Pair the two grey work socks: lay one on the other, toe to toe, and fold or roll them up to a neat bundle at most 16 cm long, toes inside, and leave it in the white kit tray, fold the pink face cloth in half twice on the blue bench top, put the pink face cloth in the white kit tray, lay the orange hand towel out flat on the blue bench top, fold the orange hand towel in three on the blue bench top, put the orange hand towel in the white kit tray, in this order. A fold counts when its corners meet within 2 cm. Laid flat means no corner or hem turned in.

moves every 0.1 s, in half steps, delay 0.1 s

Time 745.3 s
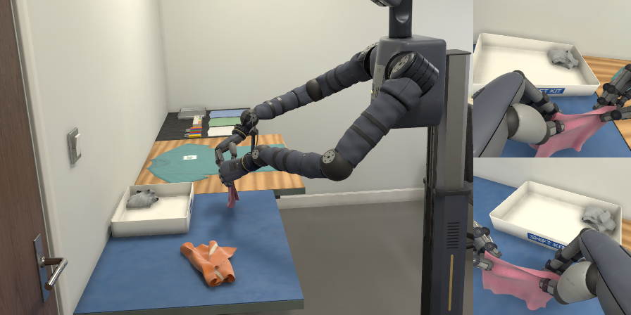C515 R483649765504586450400500493000t516536625i521552626m504550625r487547622l472549609e576590825 L486649740493562579600500508000t515465626i520449626m504450627r488453621l473451609e565616643

hold
R500500500
R501500498502500501500
Rm500494497
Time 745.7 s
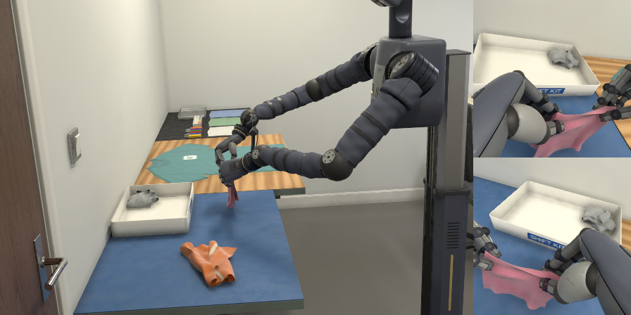C515 R483649765504587450400500493000t516536625i522551626m504550626r487547622l472549609e576590825 L486649740493562579600500508000t515465626i520449626m504450627r488453621l473451609e565616643

hold
hold
Rt500520493
hold
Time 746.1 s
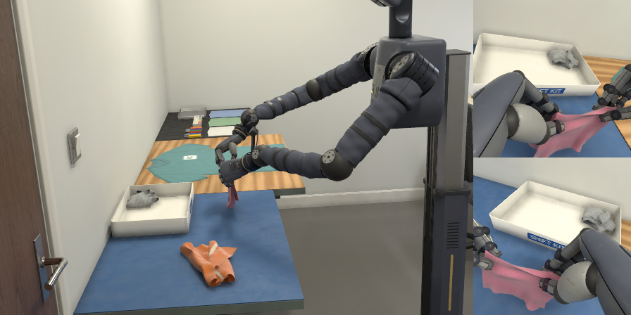C515 R483649764504587451400500493000t516536625i522552626m503550625r487547622l472549609e576590825 L486649740493562578600500508000t515465626i520449626m504450627r488453621l473451609e565616643

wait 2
Ri498488495
hold
R510500499 L508500498
R531500499 L526500499500502500500
R548498501500502500500 L544498500498504499500
R557498501 L555496502
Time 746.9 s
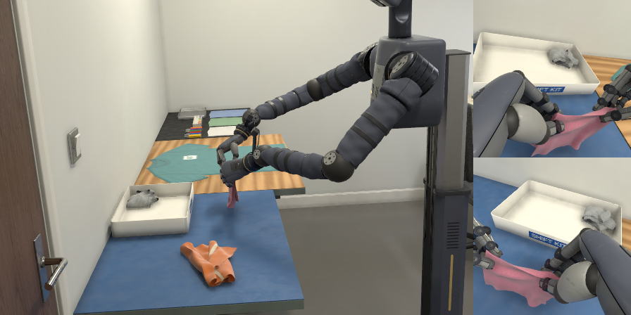C515 R487649764504587451400500493000t517536625i522552626m503550626r487547622l472549609e580589829 L489649740494562578600500507000t515465626i520449626m504450627r488453621l473451609e568618641

R559498502498502499500 L556498500497502501500e526516480
R557500501498504499500 L555500502497504501500
R557500501 L553500501
R558500499500502500500 L556502500498504499500
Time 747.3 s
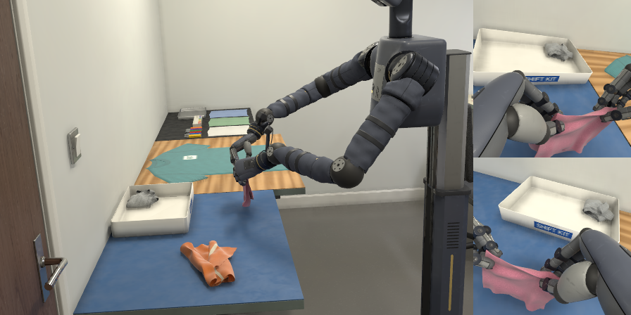C515 R500649765502587450400500496000t516536625i522552626m503550626r487547622l472549609e589587835 L501649740496563577600500505000t515465626i520449626m504450627r488453621l473451609e574622637

R558498499500502500500 L555500502
R556498500 L551498500498504499500
R544500500498502499500 L541498501
R521500500 L521500500500502500500
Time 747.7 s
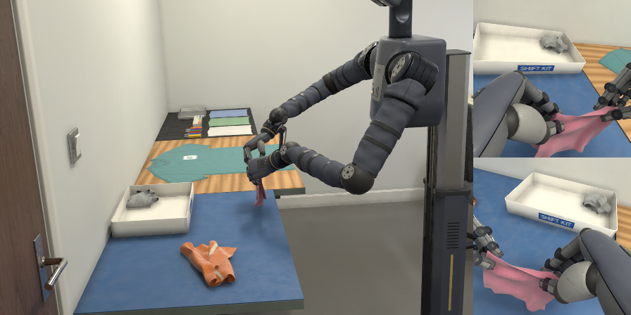C515 R513649765501587450400500497000t516536625i522552626m503550626r487547622l472549609e597585839 L513649740498564577600500503000t515465626i520449626m504450627r488453621l473451609e580625635

R504500500
hold
L500502500
hold
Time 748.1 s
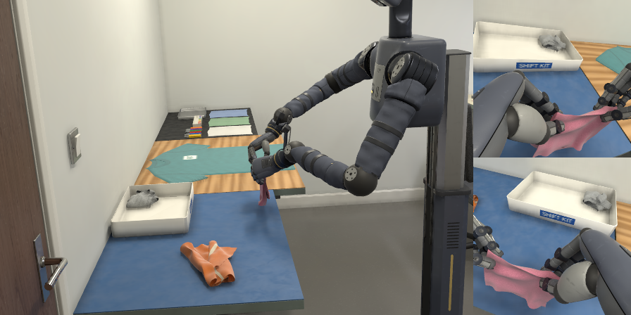C515 R514649765501586449400500498000t516536625i522552626m503550626r487547622l472549609e597585839 L514649741498564577600500502000t515465626i520449626m504451627r488453621l473451609e580625634

hold
hold
hold
hold
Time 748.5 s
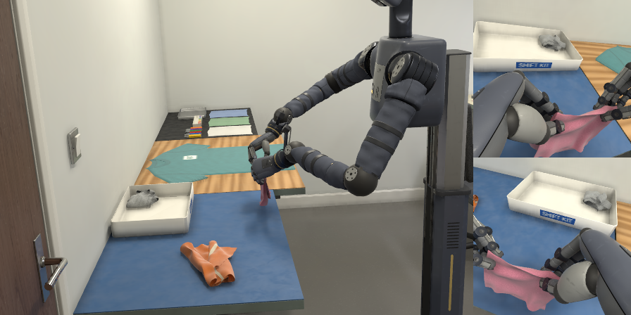C515 R514649765501586449400500498000t516536625i522552626m503550626r487547622l472549609e597585839 L515649741498564577600500502000t515465626i520449626m504451627r488453621l473451609e580625634

hold
hold
hold
hold
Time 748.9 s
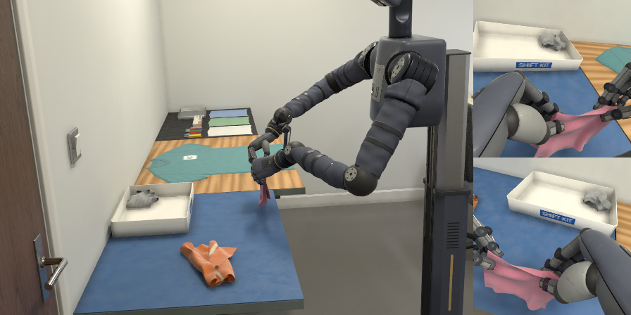C515 R514649765501586449400500498000t516536625i522552626m503550626r487547622l472549609e597585839 L515649741498564577600500502000t515465626i520449626m504451627r488453621l473451609e580625634

hold
hold
hold
hold
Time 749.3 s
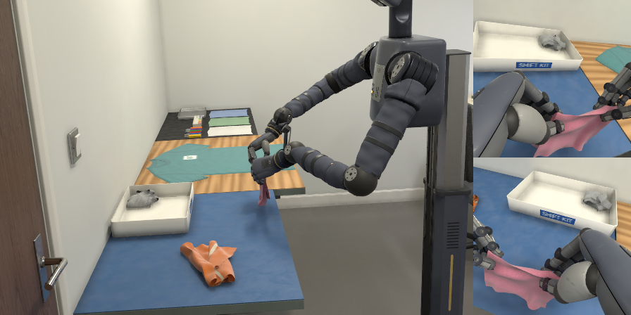C515 R514649765501586449400500498000t516536625i522552626m503550626r487547622l472549609e597585839 L515649741498564577600500502000t515465626i520449626m504451627r488453621l473451609e580625634

hold
hold
hold
hold
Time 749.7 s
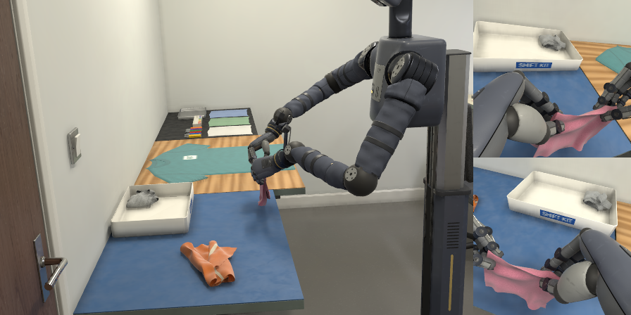C515 R514649765501586449400500498000t516536625i522552626m503550626r487547622l472549609e597585839 L515649741498564577600500502000t515465626i520449626m504451627r488453621l473451609e580625634

R497512501 L496512500
R493526500502500501500 L491524499
R488530500 L489528498e495496501
R484526500501500498500 L487526499498500499500e490494501
